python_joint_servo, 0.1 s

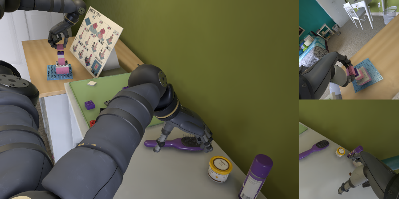R joints 66 110 -56 135 -108 73 -119, 370 -449 1051, 0 0 -100, 88 -48 0, 96, tips 15 -12 123, 21 106 124, 4 106 125, -13 107 122, -28 104 102. L joints 98 43 -115 54 95 -113 160, 539 474 952, -1 0 -100, 89 -45 0, 25, tips 14 -26 124, 23 -66 125, 6 -67 125, -10 -43 56, -22 -42 51. Torso joints 676. Base. Camera -37 -701 1492, 62 56 -56, 71 -70 9
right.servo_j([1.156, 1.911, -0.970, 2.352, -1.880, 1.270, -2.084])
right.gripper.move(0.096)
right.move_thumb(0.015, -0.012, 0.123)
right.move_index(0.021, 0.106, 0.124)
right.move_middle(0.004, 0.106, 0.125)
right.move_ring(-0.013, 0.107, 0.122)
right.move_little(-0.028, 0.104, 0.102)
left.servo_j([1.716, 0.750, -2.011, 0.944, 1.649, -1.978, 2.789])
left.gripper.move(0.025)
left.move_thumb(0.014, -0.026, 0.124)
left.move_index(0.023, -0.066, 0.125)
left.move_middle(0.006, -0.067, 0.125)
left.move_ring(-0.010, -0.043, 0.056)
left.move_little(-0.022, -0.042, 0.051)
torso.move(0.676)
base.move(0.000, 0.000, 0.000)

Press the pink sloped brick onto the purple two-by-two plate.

right.servo_j([1.157, 1.913, -0.971, 2.353, -1.879, 1.268, -2.085])
left.servo_j([1.702, 0.756, -2.007, 0.945, 1.650, -1.965, 2.804])
left.gripper.move(0.010)
left.move_thumb(0.019, -0.066, 0.106)
left.move_index(0.021, -0.046, 0.118)
left.move_middle(0.005, -0.047, 0.117)
